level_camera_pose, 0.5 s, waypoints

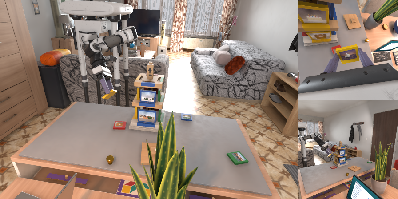R -176 368 783, 42 76 -49, -17 -46 -87, 59. Base. Camera 568, 1 46 89, 100 -3 0
R456592446542576451483454413059 B500500500

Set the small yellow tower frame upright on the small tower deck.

R456592445542577451483454413049 B489500499
